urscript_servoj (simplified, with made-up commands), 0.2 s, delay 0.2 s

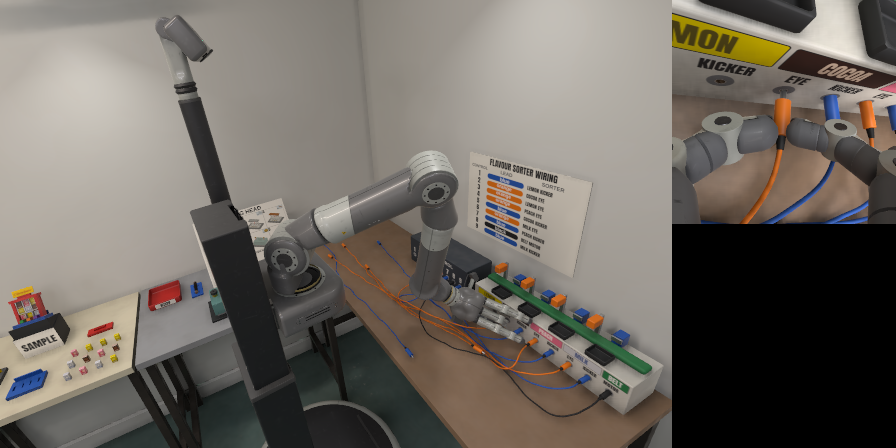R joints 37 61 20 125 37 -71 54, 598 -227 44, 67 -44 -60, -14 -87 47, 5, tips 0 -17 159, 30 99 174, 0 12 161, -30 100 174. Torso joints 845. Base. Camera -148 -779 882, 36 82 -45, 88 -46 -14
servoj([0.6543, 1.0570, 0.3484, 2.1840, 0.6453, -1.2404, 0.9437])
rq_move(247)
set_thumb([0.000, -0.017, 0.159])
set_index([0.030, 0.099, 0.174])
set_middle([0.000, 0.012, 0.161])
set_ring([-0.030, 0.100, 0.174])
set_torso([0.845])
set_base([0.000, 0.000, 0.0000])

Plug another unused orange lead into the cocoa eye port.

servoj([0.7098, 1.1293, 0.3358, 2.1862, 0.5015, -1.4085, 1.0555])
rq_move(255)
set_thumb([0.000, -0.013, 0.157])
set_middle([0.000, 0.004, 0.156])
set_ring([-0.030, 0.099, 0.174])
set_base([0.000, 0.000, 0.0005])
